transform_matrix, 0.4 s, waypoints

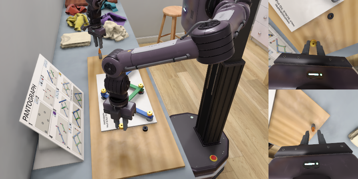R 557 -343 884, 0 0 -100, 65 -76 0, 29. L 507 343 888, 0 0 -100, -84 54 0, 23. Base. Camera 540 924 1541, -12 -77 -63, -98 18 -3
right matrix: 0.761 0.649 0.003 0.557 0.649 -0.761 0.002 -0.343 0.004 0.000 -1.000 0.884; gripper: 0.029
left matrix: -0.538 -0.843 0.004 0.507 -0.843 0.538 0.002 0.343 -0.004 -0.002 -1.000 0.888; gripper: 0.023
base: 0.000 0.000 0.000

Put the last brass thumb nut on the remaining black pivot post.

right matrix: 0.761 0.649 0.003 0.557 0.649 -0.761 0.003 -0.343 0.004 0.000 -1.000 0.884
left matrix: -0.127 -0.992 -0.003 0.494 -0.992 0.127 0.002 0.219 -0.002 0.003 -1.000 0.888; gripper: 0.000
